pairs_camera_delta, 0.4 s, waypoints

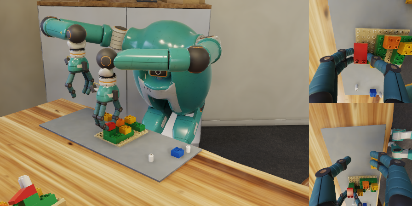R -302 -44 1299, -3 93 36, 61 -27 74, 45, tips 0 -31 145, 12 30 147, -12 30 146. L -162 73 1140, -3 93 36, 63 -26 73, 26, tips 0 22 145, 12 -22 146, -12 -21 146. Base. Camera 552, 3 -93 -36

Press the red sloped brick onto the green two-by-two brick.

R: position x=+1 y=+1 z=+0 rotation rx=+0.2 ry=+0.2 rz=-0.7 grip=-1 thumb thumb_x=+0 thumb_y=+0 thumb_z=+0 index index_x=+0 index_y=+0 index_z=+0 middle middle_x=+0 middle_y=+0 middle_z=+0 | L: position x=+0 y=+9 z=+4 rotation rx=+0.0 ry=-0.1 rz=-0.1 grip=-16 thumb thumb_x=+0 thumb_y=-31 thumb_z=-16 index index_x=+0 index_y=+24 index_z=-10 middle middle_x=+0 middle_y=+25 middle_z=-10 | base forward=-1 left=+0 turn_left=+0.0
